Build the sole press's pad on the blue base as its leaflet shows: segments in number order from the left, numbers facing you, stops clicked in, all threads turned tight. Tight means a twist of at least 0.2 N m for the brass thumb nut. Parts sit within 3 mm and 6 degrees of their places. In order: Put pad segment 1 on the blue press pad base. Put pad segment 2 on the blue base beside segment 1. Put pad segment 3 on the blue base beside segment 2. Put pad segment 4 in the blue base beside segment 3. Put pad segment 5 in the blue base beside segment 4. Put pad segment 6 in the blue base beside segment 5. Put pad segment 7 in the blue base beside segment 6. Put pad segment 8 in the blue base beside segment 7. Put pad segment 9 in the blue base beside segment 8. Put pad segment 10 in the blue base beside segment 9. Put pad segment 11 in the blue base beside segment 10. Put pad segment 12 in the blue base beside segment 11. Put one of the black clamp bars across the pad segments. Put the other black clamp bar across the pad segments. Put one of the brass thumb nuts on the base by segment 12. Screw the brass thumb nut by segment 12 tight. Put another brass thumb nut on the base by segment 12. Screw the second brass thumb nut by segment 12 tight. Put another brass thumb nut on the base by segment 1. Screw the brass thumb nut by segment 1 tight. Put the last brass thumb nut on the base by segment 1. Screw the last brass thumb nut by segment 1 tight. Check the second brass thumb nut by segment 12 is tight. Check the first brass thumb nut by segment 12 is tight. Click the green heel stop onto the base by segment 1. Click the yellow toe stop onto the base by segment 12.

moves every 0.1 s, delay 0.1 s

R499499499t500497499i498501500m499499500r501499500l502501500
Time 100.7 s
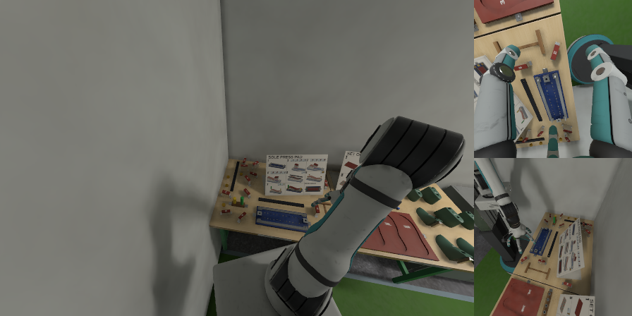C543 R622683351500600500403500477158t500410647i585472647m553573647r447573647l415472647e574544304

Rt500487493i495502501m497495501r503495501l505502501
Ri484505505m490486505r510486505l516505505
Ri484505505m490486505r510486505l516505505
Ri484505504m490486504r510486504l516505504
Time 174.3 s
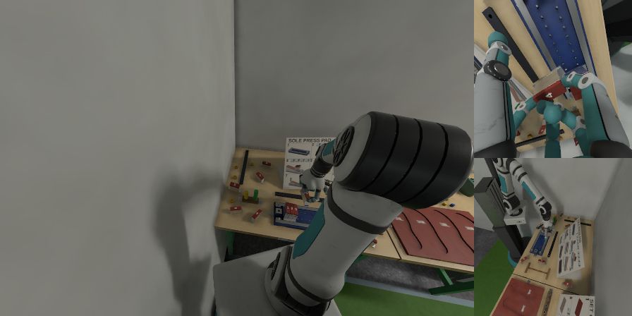C543 R584661359494600501400494502081t500393638i533490647m491487617r513482590l466489647e551534290

R483522472500511505500
R487519481499508504500
R493514489499505502500
R497508495
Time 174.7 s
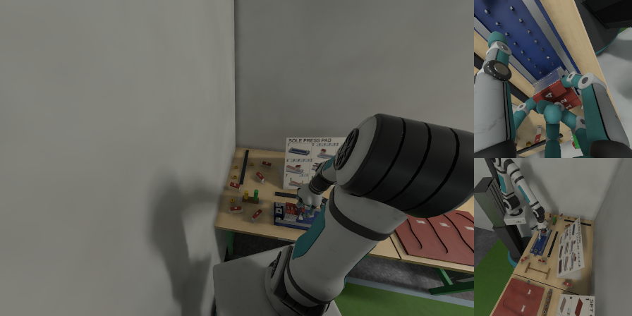C543 R578670348488599502402487516081t500393638i533490647m491487617r513482590l466489647e550533287

hold
R499500499
hold
hold
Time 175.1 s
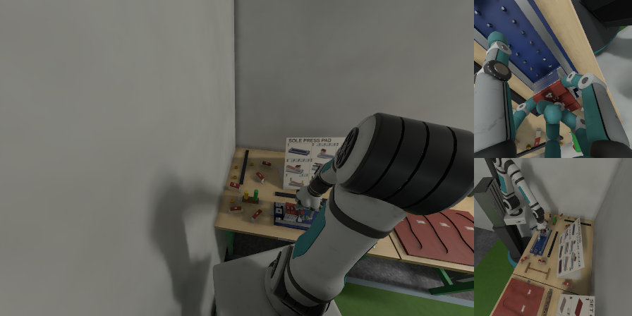C543 R577672348488599502402487517081t500393638i533490647m491487617r513482590l466489647e551533288

hold
hold
R501499500
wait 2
R500499500
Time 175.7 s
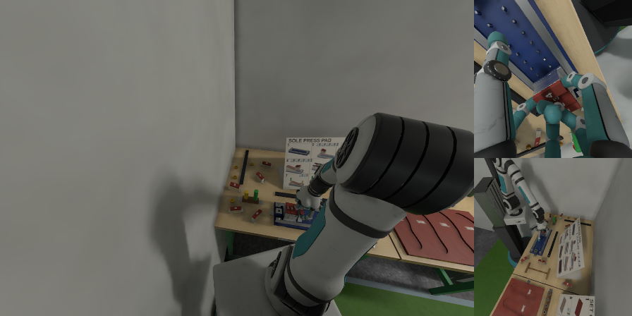C543 R577672348488599502402487517081t500393638i533490647m491487617r513482590l466489647e551533288

R499501501500500501500
R498503501500499501500
R499504500500498501500
R499504500
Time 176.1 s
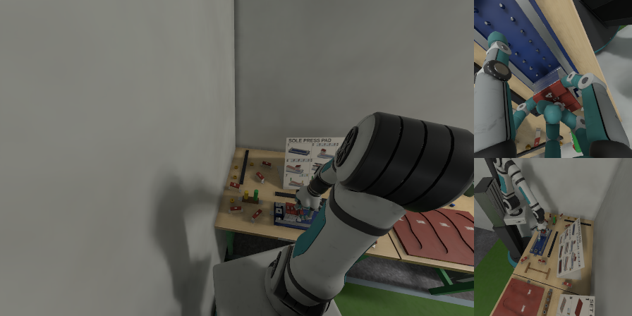C543 R577672348487599502402487516081t500393638i533490647m491487617r513482590l466489647e551534289

R499504500
R500504500
R500504500
R500504500
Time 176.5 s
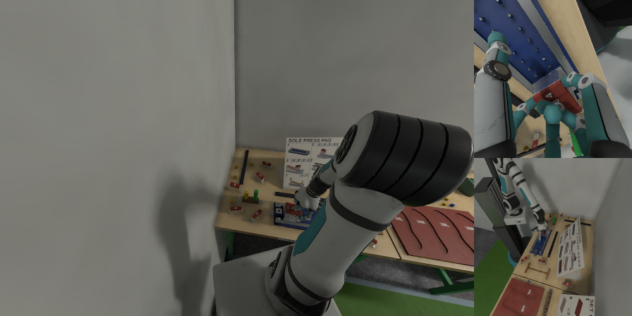C543 R576675348486599502402486515081t500393638i533490647m491487617r513482590l466489647e553534291

R500503499
hold
hold
R500501500i506498500l494498500
